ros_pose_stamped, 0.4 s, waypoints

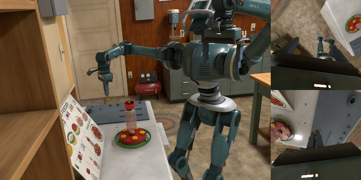R 495 -358 200, 1 0 -100, -22 -98 0, 4. L 435 318 444, 0 0 -100, 0 -100 0, 110. Base. Camera 1187 716 653, -61 -72 -34, -74 67 -8
right_pose: {position: {x: 0.4953, y: -0.3575, z: 0.2005}, orientation: {x: 0.994, y: -0.109, z: 0.004, w: 0.000}}
right_gripper: {position: 0.0043}
left_pose: {position: {x: 0.4347, y: 0.3179, z: 0.4437}, orientation: {x: -1.000, y: 0.000, z: 0.000, w: 0.001}}
left_gripper: {position: 0.1100}
base: {forward: 0.0000, left: 0.0000, turn_left: 0.000}

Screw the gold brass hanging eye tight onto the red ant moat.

right_pose: {position: {x: 0.5151, y: -0.2159, z: 0.2498}, orientation: {x: 1.000, y: 0.015, z: 0.003, w: 0.000}}
right_gripper: {position: 0.0003}
left_pose: {position: {x: 0.4347, y: 0.3181, z: 0.4437}, orientation: {x: -1.000, y: 0.000, z: 0.000, w: 0.000}}
base: {forward: -0.0001, left: -0.0001, turn_left: 0.000}
